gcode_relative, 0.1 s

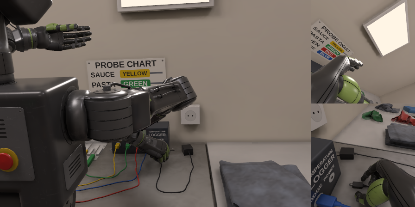R 565 -265 816, 51 -6 -86, -12 -99 0, 16, tips 15 25 124, 15 69 125, 7 44 74, -10 40 66, -21 39 60. L 365 -63 1338, 5 -99 9, -100 -4 9, 96, tips 15 12 123, 21 -106 124, 4 -106 125, -13 -107 122, -28 -104 102. Base. Camera -532 -387 1325, 96 11 -25, 10 -99 -5

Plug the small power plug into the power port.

T1 G91 G1 X0.0 Y0.0 Z0.0 A0.0 B0.1 C0.4 S12.1
T1 M100 (thumb) -0.1 3.9 0.0
T1 M100 (index) 0.1 -4.9 0.1
